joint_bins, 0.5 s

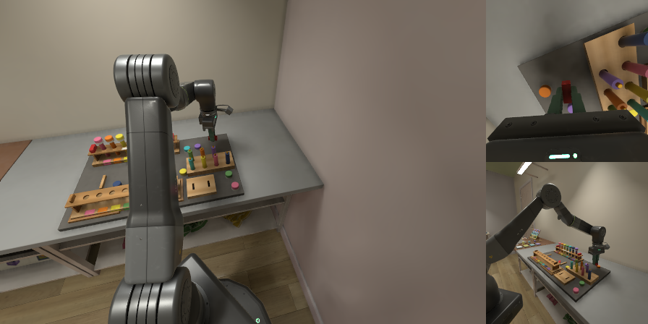R joints 44 55 56 0 69 -84, 478 -495 82, 0 0 -100, -65 76 0, 15. Torso joints 431. Base. Camera -113 -63 654, 48 -51 -72, -73 -68 0

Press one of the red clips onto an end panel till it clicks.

95 94 174 129 117 213 17 128 128 128 128
